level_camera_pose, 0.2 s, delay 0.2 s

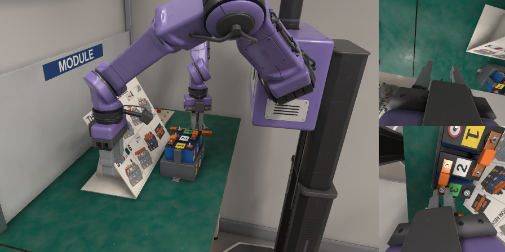R 41 500 1026, 0 100 0, -99 0 -15, 13. L -177 422 640, 0 100 0, 18 0 98, 46. Base. Camera 1435, 1 44 90, 100 -3 0
R510625506500600500401500485013 L456606410500600500518500598046 B500500500

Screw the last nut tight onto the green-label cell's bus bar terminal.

R509625506500600500424500435014
